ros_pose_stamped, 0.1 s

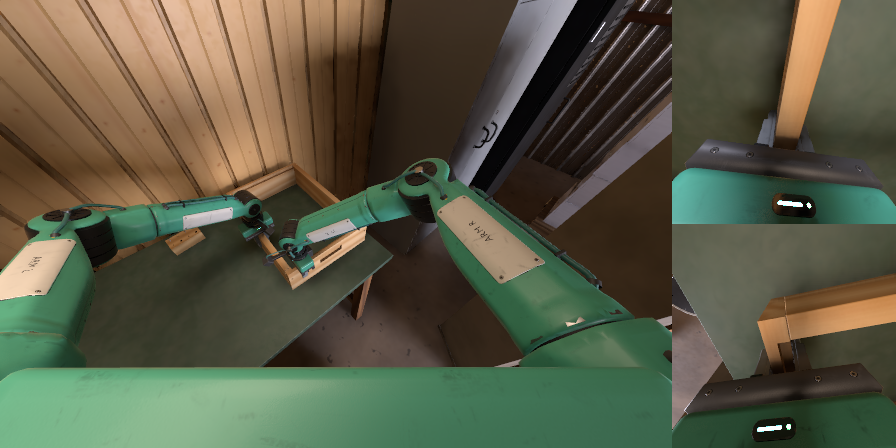R 515 119 861, 1 0 -100, 78 62 0, 22. L 644 283 858, 1 -1 -100, -63 77 -1, 22. Base. Head 0 50. Camera 133 2 1578, 64 0 -77, 0 -100 0
right_pose: {position: {x: 0.5151, y: 0.1191, z: 0.8612}, orientation: {x: 0.435, y: 0.900, z: 0.000, w: 0.004}}
right_gripper: {position: 0.0218}
left_pose: {position: {x: 0.6439, y: 0.2825, z: 0.8579}, orientation: {x: -0.337, y: 0.941, z: -0.004, w: 0.002}}
left_gripper: {position: 0.0219}
base: {forward: 0.0000, left: 0.0000, turn_left: 0.000}
head: {pan: -0.001, tilt: 0.873}

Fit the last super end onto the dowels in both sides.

right_pose: {position: {x: 0.5142, y: 0.1180, z: 0.8601}, orientation: {x: 0.428, y: 0.904, z: -0.001, w: 0.004}}
right_gripper: {position: 0.0000}
left_pose: {position: {x: 0.6442, y: 0.2814, z: 0.8575}, orientation: {x: -0.333, y: 0.943, z: 0.004, w: -0.002}}
left_gripper: {position: 0.0000}
